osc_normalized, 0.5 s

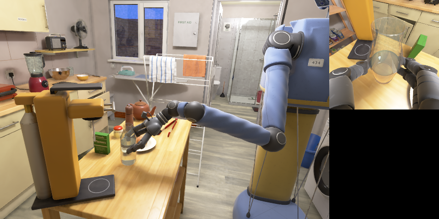R 664 -914 114, 40 -68 -61, -86 -51 -1, 62, tips 0 -42 176, 15 41 178, -15 43 178. Camera 1389 -587 572, -92 -21 -34, -24 97 3

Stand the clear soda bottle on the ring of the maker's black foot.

[0.211, -0.059, 0.050, 0.000, 0.002, -0.018, 0.39, 0.000, 0.000, 0.000, 0.000, 0.000, 0.000, 0.000, 0.000, 0.000]
